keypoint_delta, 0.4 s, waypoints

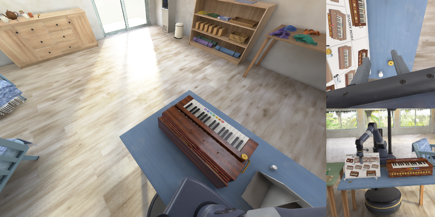R 737 564 26, -1 100 0, 54 0 84, 46. Base. Camera 775, 0 78 63, 100 0 0

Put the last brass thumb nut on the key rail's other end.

R584552462516501493488501506 B500500500
